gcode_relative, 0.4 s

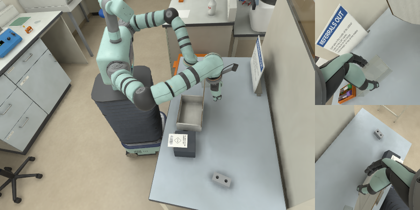R 557 -354 1086, 39 58 -72, -24 -69 -68, 40, tips 12 13 105, 18 65 106, 3 66 105. L 553 -49 849, 0 1 -100, -100 4 0, 52, tips 13 -10 105, 17 -75 105, 3 -75 105. Base. Camera 356 -933 1762, -11 62 -78, 99 -2 -16

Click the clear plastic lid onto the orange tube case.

T1 G91 G1 X-0.1 Y0.3 Z0.2 A0.0 B0.0 C0.0 S40.0
T2 G91 G1 X24.1 Y76.9 Z22.4 A1.5 B0.9 C-5.2 S37.5
